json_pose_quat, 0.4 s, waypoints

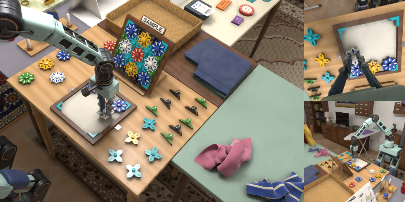R 472 -270 73, 0 0 -100, -8 100 0, 21. Base. Camera -37 -828 1142, 50 33 -80, 65 -75 9
{"arm": {"position": [0.472, -0.270, 0.073], "rotation": [0.001, -0.040, 0.999, 0.001], "gripper": 0.021}, "base": [0.000, 0.000, 0.000]}

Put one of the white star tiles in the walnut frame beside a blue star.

{"arm": {"position": [0.474, -0.274, 0.073], "rotation": [0.002, -0.040, 0.999, -0.001], "gripper": 0.014}}
